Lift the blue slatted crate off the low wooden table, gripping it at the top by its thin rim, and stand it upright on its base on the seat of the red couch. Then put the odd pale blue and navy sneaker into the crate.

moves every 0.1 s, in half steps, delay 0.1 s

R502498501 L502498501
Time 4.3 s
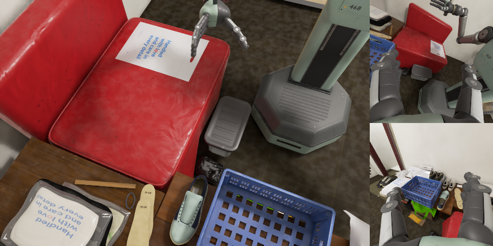C563 R523650386507519402400495492126t500425645i523574647m500574647r477574647e539690502 L647667330417527549538462585126t500576645i523426647m500426647r477426647e758664351

Re499506490
Re499516474
Re498522462
Re498524458
Re498522458
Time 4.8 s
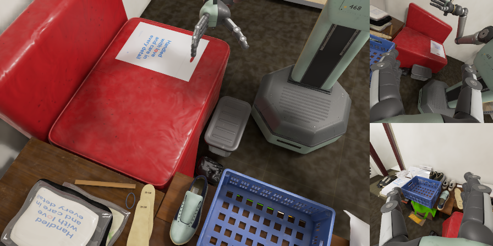C563 R523650386507519402400496492126t500425645i523574647m500574647r477574647e539693497 L647667330417527549538462585126t500576645i523426647m500426647r477426647e758664351

R504498500t500501500i500499500m500499500r500499500e498518458
R510506490504498505500t500504500i500496500m500496500r500496500e495502481
R520514477508496511500t500508500i500492500m500492500r500492500e488480509
R531524460511492518500t500510500i500490500m500490500r500490500e480474503
R541532447515490522500t500510500i500490500m500490500r500490500e471468486
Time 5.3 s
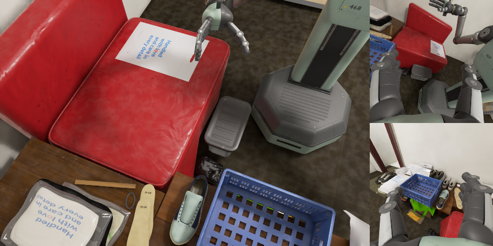C563 R527653381508524403401488488116t500432646i523566647m500566647r477566647e537694491 L647667330417527549538462585126t500576645i523426647m500426647r477426647e758664351

R546536439519488524500t500509499i500490499m500490499r500490499e462452486
R549540433521488528500t500507499i500489499m500489499r500489499
R551540434520488530500t500506500i500489500m500489500r500489500
R550538436518488529500t500506500i500489500m500489500r500489500
R542532446516488525500t500507500i500489500m500489500r500489500
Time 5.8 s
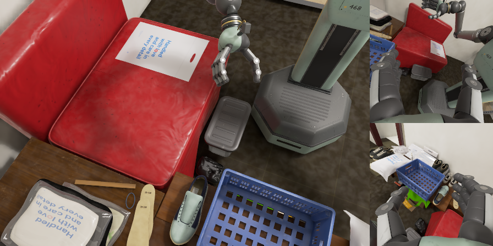C563 R538664365510542410408469475093t500441645i523552646m500552646r477552646e527681487 L647667330417527549538462585126t500576645i523426647m500426647r477426647e758664351

R533526457514490519500t500508500i500488500m500488500r500488500
R529524461514492517500t500509500i500488500m500488500r500488500e476450450
R529524461513492519500t500510500i500495500m500495500r500495500
R537528454515490522500t500510500i500495500m500495500r500495500
R545534445519488524500t500510500i500497500m500497500r500497500e502506375
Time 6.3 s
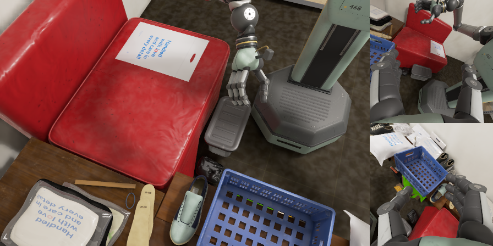C563 R547672352508556418418457462068t500452645i523537647m500537647r477537647e519666475 L647667330417527549538462585126t500576645i523426647m500426647r477426647e758664351

R549536438519488527500t500510500e504482378
R551536437520488530500t500500499i500499500m500499500r500499500e509466381
R551538437522488531500t500507499i500494500m500494500r500494500e515454383
R549538438520488530500t500501500i500499500m500499500r500499500e523446389
R550540436520488530500e531442391
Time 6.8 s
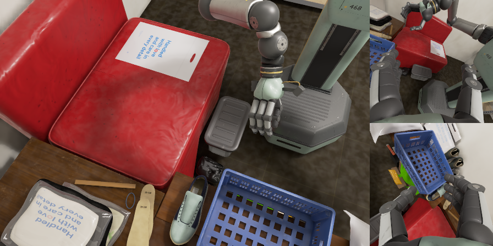C563 R560683335500572430436447445055t500460645i523533647m500533647r477533647e521660442 L647667330417527549538462585126t500576645i523426647m500426647r477426647e758664351

R550540436521488528500t500508499i500497499m500497499r500497499e542438393
R550540436521488528500t500503500i500501500m500501500r500501500e555434393
R547540437519488527500e562436402
R542536446516490525500e565442413
R536532452515490522500e566450427
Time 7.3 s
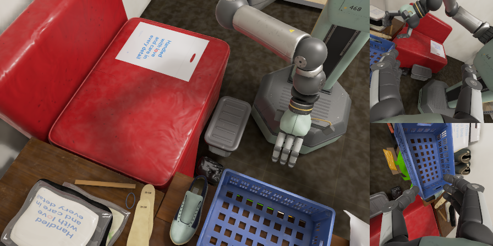C563 R572695317487582445458445428051t500465645i523533647m500533647r477533647e533643414 L647667329417527549538462585126t500576645i523426647m500426647r477426647e758664351

R531526460511492518500e561460440
R524520470509494512500e552470456
R513508485e530486475 L498498503
R504500497501500503500e511496492
hold
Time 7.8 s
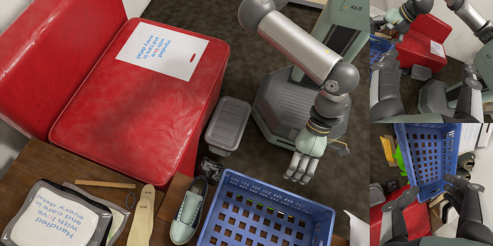C563 R579700308480585451468447421052t500464645i523534647m500534647r477534647e548633400 L648667329417526549538462585126t500576645i523426647m500426647r477426647e758664351

hold
hold
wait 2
R500498504
hold
hold
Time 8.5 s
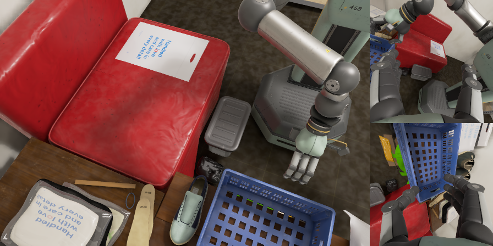C563 R579700309480585451468447421052t500464645i523534647m500534647r477534647e548633400 L647667330417527549538462585126t500576645i523426647m500426647r477426647e758664351

hold
R499502502 L501502503
R498512503e500516500 L500512504e497514498
R498526503e500532500 L498526503e497528498
R499540502e500544500 L498540503e495540497
R500548500e501546498 L499546502e497542498
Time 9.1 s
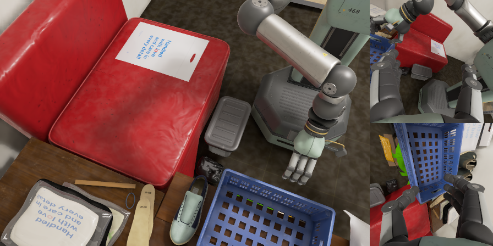C563 R579705309480585451468447421052t500464645i523534647m500534647r477534647e548636400 L647672330417527549538462585126t500576645i523426647m500426647r477426647e758667351

R501546503e500544500 L499546502e497542498
R500540504e500544500 L499542502e497542498
R499536502e500542500 L498538503e497540498
R499534502e501540498 L500534504e497538498
R499534502e501538498 L501534503e497536498
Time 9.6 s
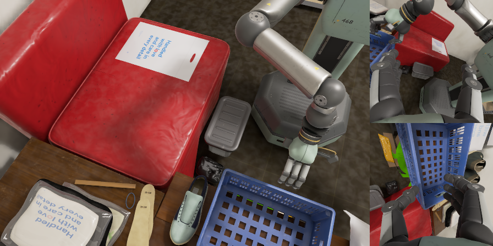C563 R579717309480585451468447422052t500464645i523534647m500534647r477534647e548648400 L647684330417527549538462585126t500576645i523426647m500426647r477426647e758679351

R499534502e500538500 L499534502e497536498
R499534502e500538500 L499534502e497536496
R499538502e500542500 L499538502e497542498
R501540503e500544500 L498540503e497544498
R501540503e501544498 L498538503e497542498
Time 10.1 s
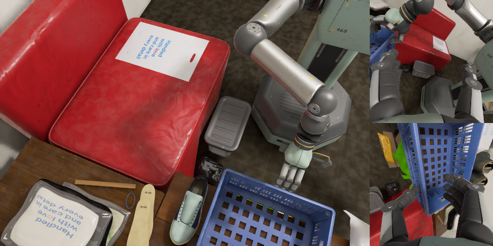C563 R579728309480585451468447422052t500464645i523534647m500534647r477534647e548658400 L647694330417527549538462585126t500576645i523426647m500426647r477426647e758689351

R499534502e500540500 L501534503e497540498
R499522502e500530500 L501522503e496532495
hold
hold
hold
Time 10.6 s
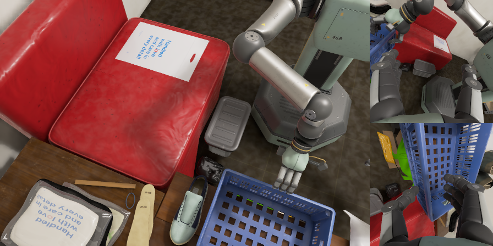C563 R579734309480585451468447422052t500464645i523534647m500534647r477534647e548667400 L647701330417526549538462585126t500576645i523426647m500426647r477426647e758698351

hold
hold
R498514499t500502500i500498500m500498500r500498500
R496532495t500505500i500495500m500495500r500495500
R494544494
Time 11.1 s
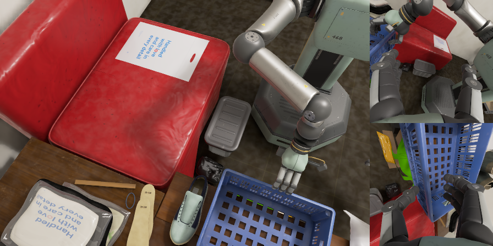C563 R578736308479585451468447421051t500465645i523533647m500533647r477533647e548667400 L648701330417527549538462585126t500576645i523426647m500426647r477426647e758698351

R494548494t500505500i500495500m500495500r500495500
R495546493498502499500t500503500i500499500m500499500r500499500
R497542494t500509498i500496499m500496499r500496499
R496532495t500501500i500499500m500499500r500499500
R497522498t500505499i500497500m500497500r500497500
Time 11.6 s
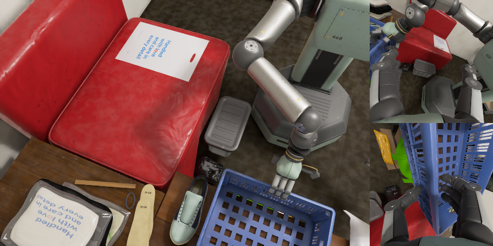C563 R577749306479585451467447422038t500472644i523528646m500528646r477528646e548674399 L647701330417527549538462585126t500576645i523426647m500426647r477426647e758698351

R497510501500500500500t500498500i500500501m500500501r500500501
Rt500499500
Rt500498501
hold
Rt500501500i500497499m500497499r500497499
Rt500505500i500494499m500494499r500494499
hold
Rt500505500i500495500m500495500r500495500
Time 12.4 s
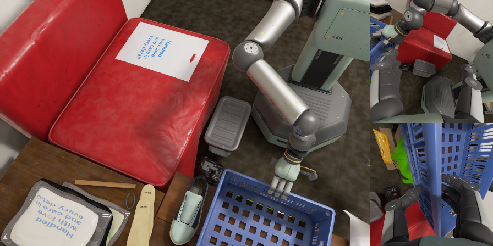C563 R577751306479585451467447422035t500472645i523525647m500525647r477525647e548676399 L648701330417527549538462585126t500576645i523426647m500426647r477426647e758698351

Rt500505500i500496500m500496500r500496500
Rt500505500i500496500m500496500r500496500
Rt500505500i500495500m500495500r500495500
Rt500505500
Rt500505500i500496500m500496500r500496500
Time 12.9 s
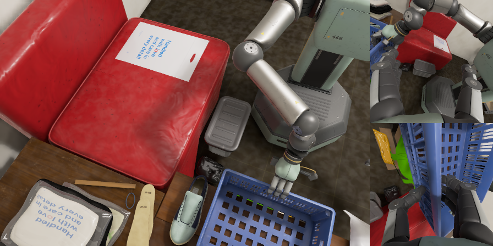C563 R577751306479585451467447422021t500479645i523519646m500519646r477519646e548676399 L648701330417527549538462585126t500576645i523426647m500426647r477426647e758698351

Rt500505500i500495500m500495500r500495500
Rt500505500
Rt500505500i500495500m500495500r500495500
Rt500502500i500495500m500498500r500499500
Rt500505498i500498499m500498499r500498499
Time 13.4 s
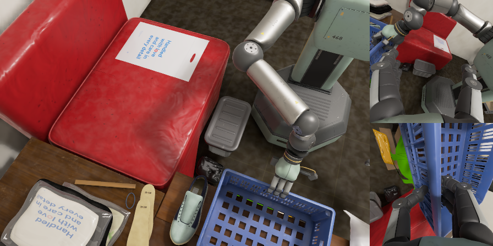C563 R577751306479585451467447422010t500485645i523513647m500513647r477513647e548676399 L648701330417527549538462585126t500576645i523426647m500426647r477426647e758698351

Rt500514494i500493497m500493497r500493497
Rt500522488i500489495m500488495r500488495
Rt500523487i500488494m500487494r500487494
R501490503495500502500t500523488i500487495m500486495r500486495
R503482504489500503500t500522489i500487495
R502468505483500506500m500487495
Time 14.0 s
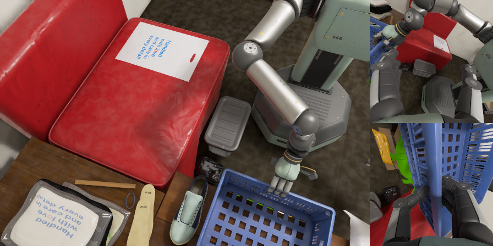C563 R577751306479584450468445423006t500488644i523512646m500512646r477512646e548676399 L647701330417527549538462585126t500576645i523426647m500426647r477426647e758698351

R502454508479500509500e484482512
R504436514476500510500e483470514
R508414518476500510500t500521489i500485493m500485493r500485493
R508400518
R509396517
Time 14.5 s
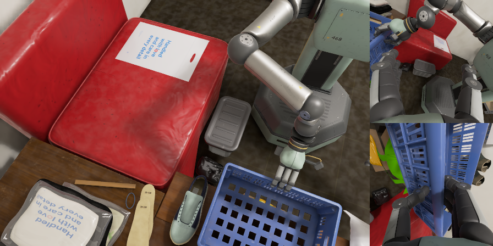C563 R578736309474574438472433432009t500488643i523514648m500514648r477514648e544671403 L647701329417527549538462585126t500576645i523426647m500426647r477426647e758698351

R509412517491500504500e501454507
R507424516e504442509
R505436512e505440512
R503446511e508446511
R502466508e502470508
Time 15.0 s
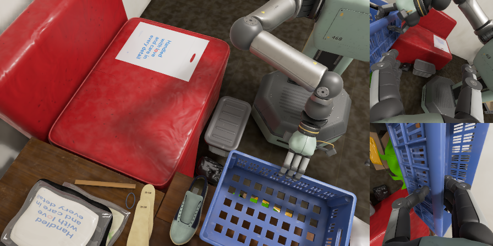C563 R580717312474574438472432432009t500487643i523514648m500514648r477514648e545656405 L647701330417526549538462585126t500576645i523426647m500426647r477426647e758698351

R500484504488502505500t500521491e501492503
R499494502485502506500e496502503
R499492502485500506500
hold
R501492503488500505500
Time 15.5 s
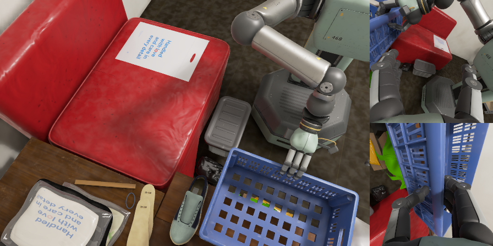C563 R580715313473572436472430434009t500487643i523514647m500514647r477514648e545652406 L647701330417527549538462585126t500576645i523426647m500426647r477426647e758698351

hold
hold
hold
hold
R500490504488500505500t500520491i500483492m500483492r500483492
R498488503
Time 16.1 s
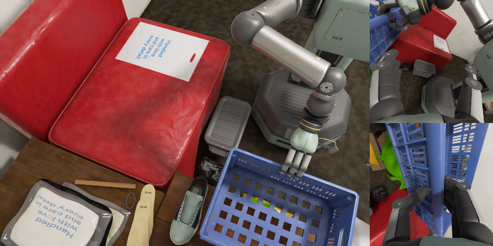C563 R580715313473571435472430434009t500487643i523514647m500514648r477514648e545652406 L647701330417527549538462585126t500576645i523426647m500426647r477426647e758698351

R499490502
hold
hold
hold
R486492517
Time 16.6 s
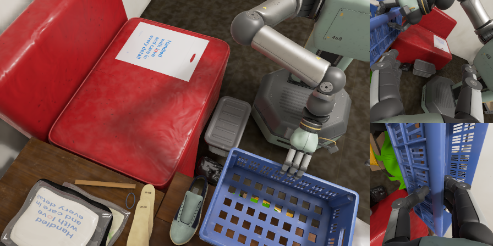C563 R580715313472571435472429435009t500487643i523514647m500514647r477514647e545652406 L647701330417527549538462585126t500576645i523426647m500426647r477426647e758698351

R467492534t500520492
R447492550
R433492561491500504500
R427492569e443508578
R424494574
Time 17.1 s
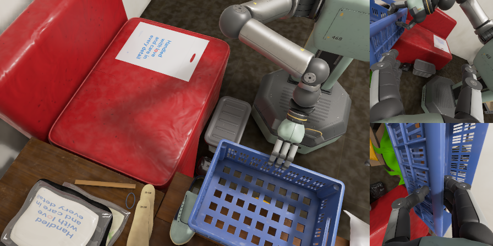C563 R569715322473570435473429435009t500487643i523513647m500513647r477513647e535654417 L647701330417527549538462585126t500576645i523426647m500426647r477426647e758698351

R424492574
R421492575
R422492573t500519493
R421494575
R422494573e476530613
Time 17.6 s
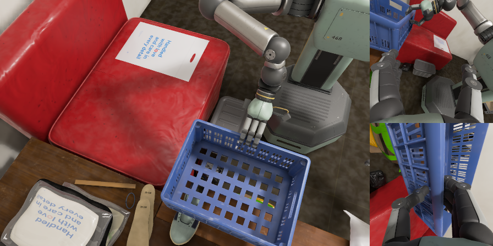C563 R548715342472570435473429435009t500487643i523513647m500513647r477513647e521659445 L647701330417527549538462585126t500576645i523426647m500426647r477426647e758698351

R421492575
R421492575
R421494575 L501498503
R425494572
R424492574491498504500
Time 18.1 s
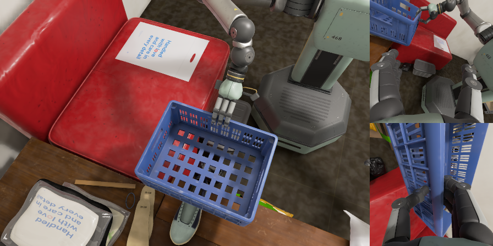C563 R526715362472571435473429435009t500487643i523513647m500513647r477513647e517668476 L647701330417527549538462585126t500576645i523426647m500426647r477426647e758698351

R425492572
R425492572
R422492573
R424492574e527528561
R424494574e527530554 Le498498499
